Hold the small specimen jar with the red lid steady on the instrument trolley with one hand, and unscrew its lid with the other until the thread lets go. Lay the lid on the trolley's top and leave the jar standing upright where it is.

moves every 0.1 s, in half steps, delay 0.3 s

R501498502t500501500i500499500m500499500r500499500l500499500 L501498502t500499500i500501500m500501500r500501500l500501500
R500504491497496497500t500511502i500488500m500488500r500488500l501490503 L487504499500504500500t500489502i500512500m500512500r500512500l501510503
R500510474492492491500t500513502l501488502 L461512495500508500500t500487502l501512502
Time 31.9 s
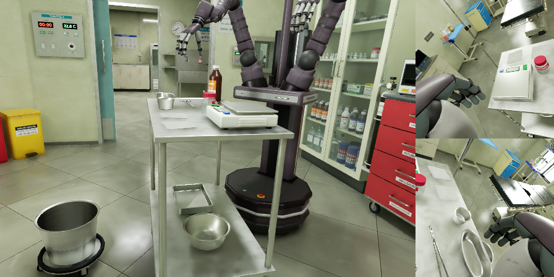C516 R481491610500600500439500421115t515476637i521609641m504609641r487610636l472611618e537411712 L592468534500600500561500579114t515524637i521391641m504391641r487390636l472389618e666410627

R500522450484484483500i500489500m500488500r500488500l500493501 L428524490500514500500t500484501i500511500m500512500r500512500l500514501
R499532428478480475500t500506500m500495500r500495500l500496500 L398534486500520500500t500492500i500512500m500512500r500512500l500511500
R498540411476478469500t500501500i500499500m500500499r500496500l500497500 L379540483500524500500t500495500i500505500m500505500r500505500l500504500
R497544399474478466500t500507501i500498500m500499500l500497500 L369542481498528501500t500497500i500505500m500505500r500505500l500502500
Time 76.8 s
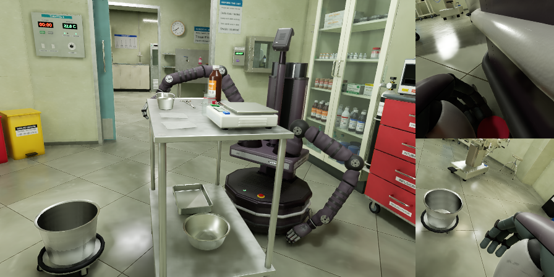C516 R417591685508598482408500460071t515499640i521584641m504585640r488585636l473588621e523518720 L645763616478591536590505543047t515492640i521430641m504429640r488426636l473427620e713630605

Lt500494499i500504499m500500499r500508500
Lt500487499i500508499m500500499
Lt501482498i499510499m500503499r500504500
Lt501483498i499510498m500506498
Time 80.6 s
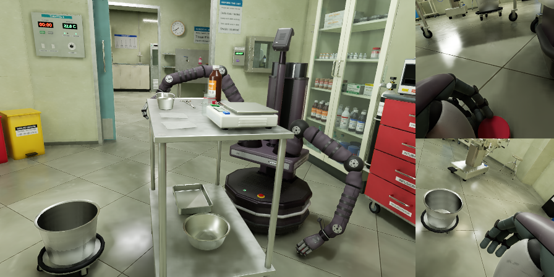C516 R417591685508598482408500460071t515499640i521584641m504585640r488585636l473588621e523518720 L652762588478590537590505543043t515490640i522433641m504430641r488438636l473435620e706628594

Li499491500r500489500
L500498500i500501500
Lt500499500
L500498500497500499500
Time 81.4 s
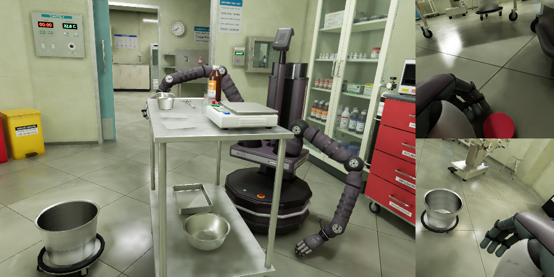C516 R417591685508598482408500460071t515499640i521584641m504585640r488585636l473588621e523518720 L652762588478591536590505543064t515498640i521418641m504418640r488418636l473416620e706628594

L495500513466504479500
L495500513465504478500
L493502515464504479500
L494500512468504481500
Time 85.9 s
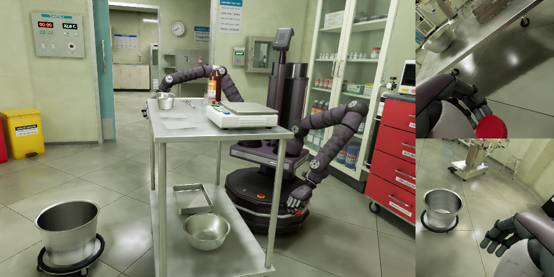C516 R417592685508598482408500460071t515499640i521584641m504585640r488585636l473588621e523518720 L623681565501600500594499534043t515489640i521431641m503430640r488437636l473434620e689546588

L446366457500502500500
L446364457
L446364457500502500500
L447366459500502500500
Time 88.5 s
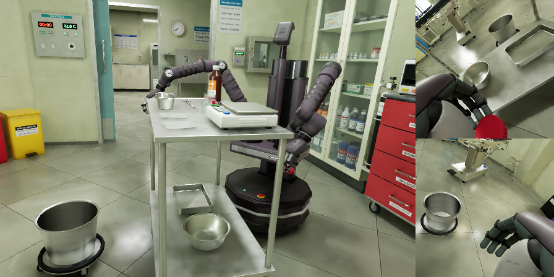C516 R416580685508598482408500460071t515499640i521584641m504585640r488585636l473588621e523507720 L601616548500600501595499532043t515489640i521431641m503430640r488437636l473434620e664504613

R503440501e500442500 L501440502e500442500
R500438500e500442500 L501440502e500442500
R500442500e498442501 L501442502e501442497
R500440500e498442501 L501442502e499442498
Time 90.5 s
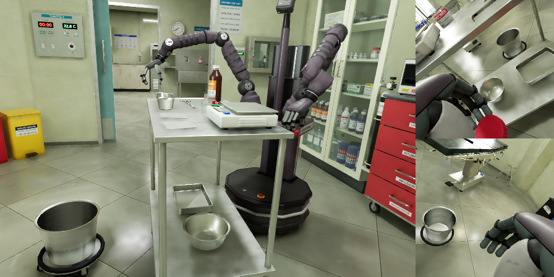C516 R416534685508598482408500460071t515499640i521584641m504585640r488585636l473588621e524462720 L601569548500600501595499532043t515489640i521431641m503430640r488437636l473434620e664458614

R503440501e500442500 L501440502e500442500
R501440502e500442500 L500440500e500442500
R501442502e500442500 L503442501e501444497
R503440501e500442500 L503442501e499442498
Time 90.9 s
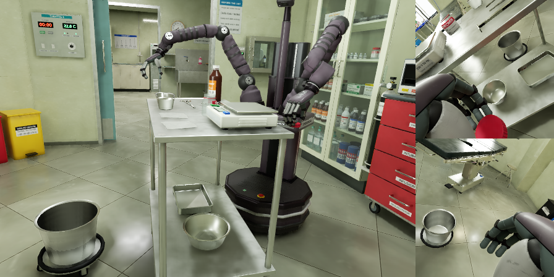C516 R417525685508598482408500460071t515499640i521584641m504585640r488585636l473588621e524453720 L601560548500600501595499532043t515489640i521431641m503430640r488437636l473434620e664449614

R503442501e500442500 L503442501t500481497m501508497e499442498
R503440501e500442500 L501440502e499442498
R501440502e500442500 L501440502e499442498
R501438502e500442500 L501440502e500442500
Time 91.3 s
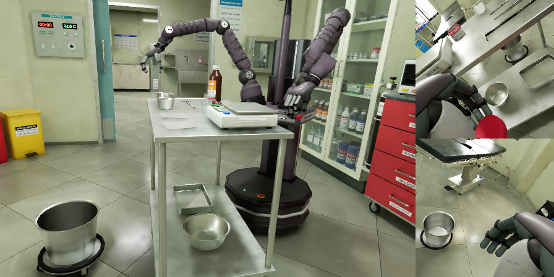C516 R417516685508598482408500460071t515499640i521584641m504585640r488585636l473588621e524444720 L601552548500600501595499532043t515489640i521431641m503430640r488437636l473434620e664440614

R501438502e499442498 L503440501e500442500
R503440501e500442500 L503440501e502442499
R503440501e500442500 L503442501e501442497
R503444501e498442501 L503446501e499444496
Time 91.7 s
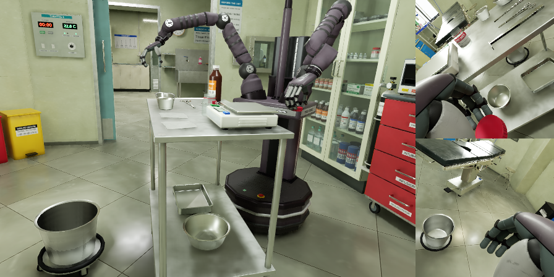C516 R416507685508598482408500460071t515499640i521584641m504585640r488585636l473588621e524435720 L601542548500600501595499532043t515489639i521431641m504430640r488437636l473434620e664431614

R501450502e497444499 L501452502e499446491
R501458502e497450499 L501458502e499452491
R503468501e497462499 L501468502e500462493
R503476501e499474498 L501476502e499476496
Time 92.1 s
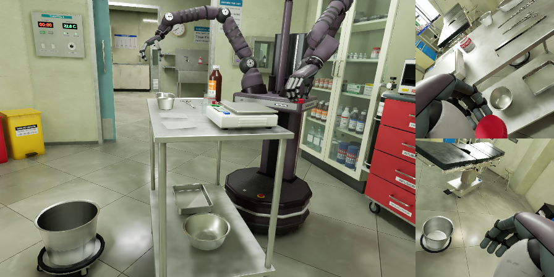C516 R416498685508598482408500460071t515499640i521584641m504585640r488585636l473588621e524426720 L601534548500600501595499532043t515489639i521431641m504430640r488437636l473434620e664422614

hold
hold
hold
hold
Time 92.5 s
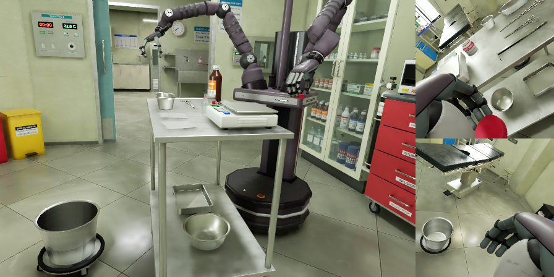C516 R416495685508598482408500460071t515499640i521584641m504585640r488585636l473588621e523421720 L601530548500600501595499532043t515489639i521431641m504430640r488437636l473434620e664417613

L481498501
L457498501500502500500
L421500501
L392502502
L373502503498502501500
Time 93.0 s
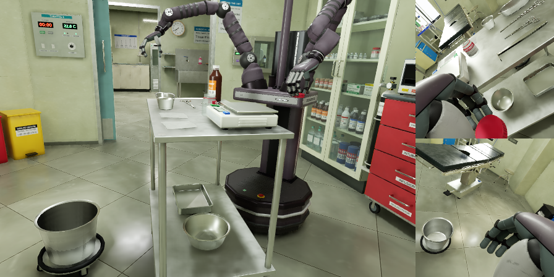C516 R416494685508598482408500460071t515499640i521584641m504585640r488585636l473588621e523421720 L600530548500600501595499532043t515489639i521431641m504430640r488437636l473434620e663417612

L366502503
L363502505
L362502505498502501500
L362502505t502481497m501508498
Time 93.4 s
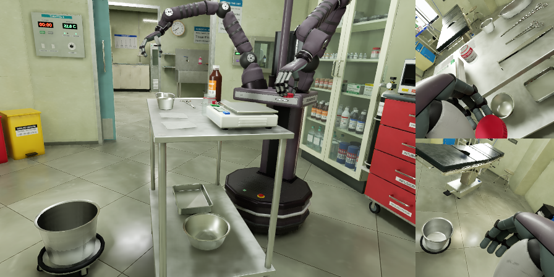C516 R416494685508598482408500460071t515499640i521584641m504585640r488585636l473588621e523421720 L584530548501600501595499531043t515489639i521431641m504430640r488437636l473434620e656419605

L361502503
L361502503
L361502503498502501500
L364502504
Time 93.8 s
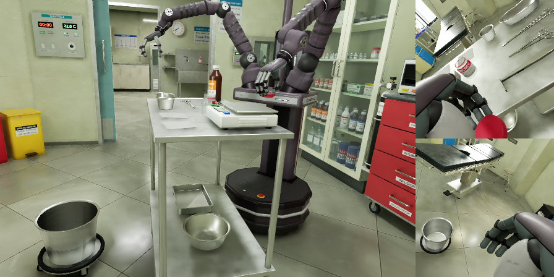C516 R416494685508598482408500460071t515499640i521584641m504585640r488585636l473588621e523421720 L562531548501600501595499530043t515489640i521431641m504430640r488437636l473434620e643422600

L364504504
L364508504
L366516503498502501500
L370532502
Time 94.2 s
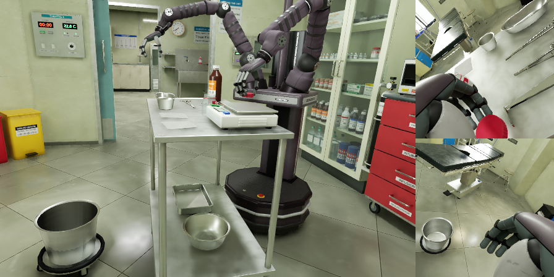C516 R416494685508598482408500460071t515499640i521584641m504585640r488585636l473588621e524420720 L540532549501600501596499529043t516489640i521431641m504430640r488437636l473434620e626426597

L379546501
L397560503
L419566502
L443562503
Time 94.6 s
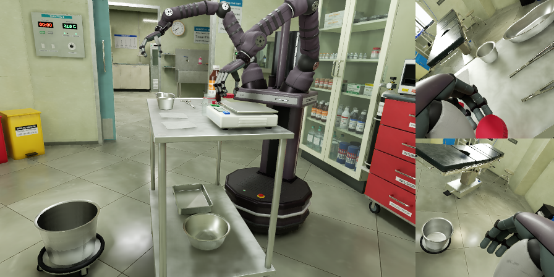C516 R416494685508598482408500460071t515499640i521584641m504585640r488585636l473588621e524420720 L519535549501600501596499528043t516489640i521431641m504430640r488437636l473434620e610434596

L461552500498502504500
L478536500
L488526501
L497514499498500501500
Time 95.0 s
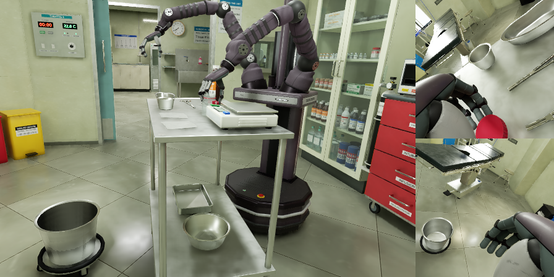C516 R416494685508598482408500460071t515499640i521584641m504585640r488585636l473588621e524420720 L506545549501600501596499528043t516489640i521431641m504430640r488437636l473434620e599443595

hold
hold
hold
L504502502t500485498i499508498m500506498
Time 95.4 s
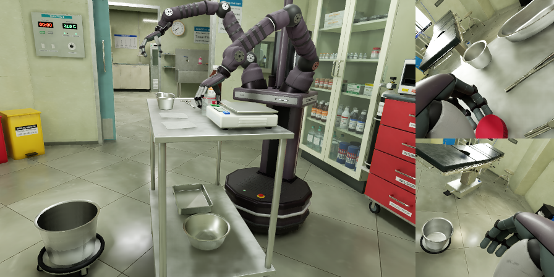C516 R416494685508598482408500460071t515499640i521584641m504585640r488585636l473588621e524420720 L504549549500600500596500528043t516489640i521431640m504430640r488437636l473434620e597445594

L504500502t500495500i500503500m500502500
L504498502t500501500i500499500m500499500r500499500l500499500
L504494502i500499500
L504478502t500502500i500497500m500497500r500496500l500496500
L504456502t500504500i500494500m500495500r500493500l500493500
L504418502t500513500i500482500m500483500r500484501l500483501
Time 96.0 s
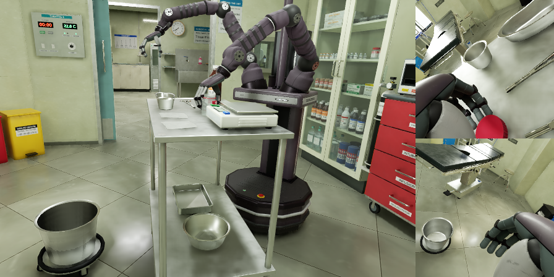C516 R416494685508598482408500460071t515499640i521584641m504585640r488585636l473588621e524420720 L504549549500600499596500528046t516491640i521430641m504429640r488436636l473434620e597445595

L507388507t499512500i500485500m500486500l500485500
L517368515t499507500i500492500r500487500l500486499
L526366523r500491499l500492499
L529384528l500495500
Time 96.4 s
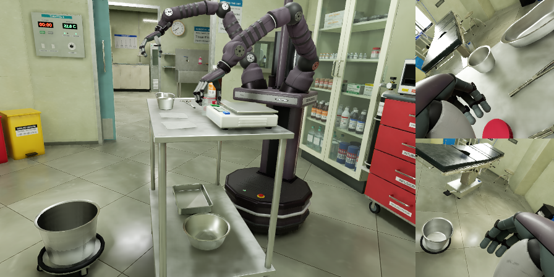C516 R416494685508598482408500460071t515499640i521584641m504585640r488585636l473588621e524420720 L504539549500600499596501528073t516503640i521414641m504414641r488421637l473418621e600440596

L527408528
L521442520502500499500
hold
L507486503
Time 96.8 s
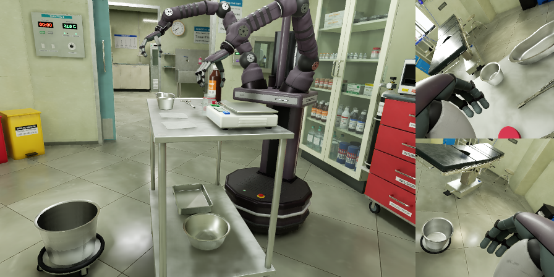C516 R416494685508598482408500460071t515499640i521584641m504585640r488585636l473588621e524420720 L507521553500600499596501528076t515504640i521413641m504413640r488412636l473409620e608431601

hold
hold
hold
hold
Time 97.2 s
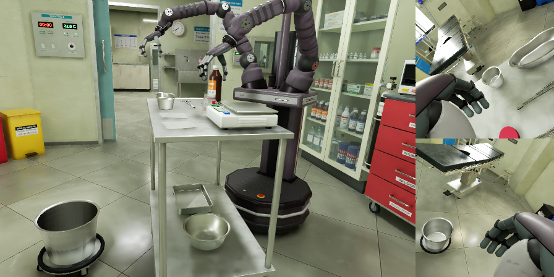C516 R416494685508598482408500460071t515499640i521584641m504585640r488585636l473588621e524420720 L508517554500600500596500528076t515504640i521413641m504413640r488412636l473409621e610429602

hold
L504498502
L506498501
hold
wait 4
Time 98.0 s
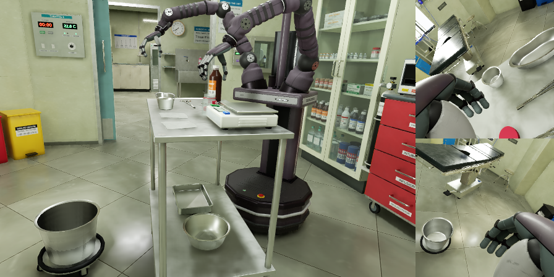C516 R416494685508598482408500460071t515499640i521584641m504585640r488585636l473588621e524420720 L509517554500600500596500528076t515504640i521413641m504413640r488412636l473409621e610429602

hold
hold
hold
hold
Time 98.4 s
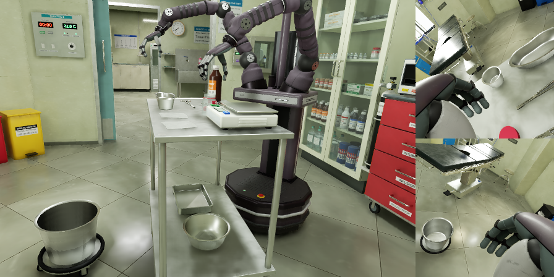C516 R416494685508598482408500460071t515499640i521584641m504585640r488585636l473588621e524420720 L509517554500600500596500528076t515504640i521413641m504413640r488412636l473409621e610429602

hold
hold
hold
hold
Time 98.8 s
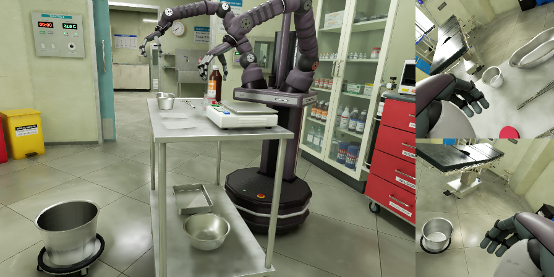C516 R416494685508598482408500460071t515499640i521584641m504585640r488585636l473588621e524420720 L509517554500600500596500528076t515504640i521413641m504413640r488412636l473409621e610429602

done
